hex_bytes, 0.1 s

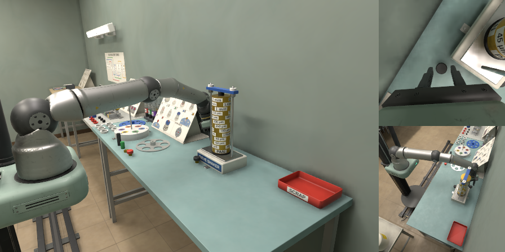R 114 450 1194, 26 96 -8, -31 0 -95, 44. Base. Camera 500, -1 29 96, 100 3 0

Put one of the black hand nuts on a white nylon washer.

7F77F985B80080080099A800800800
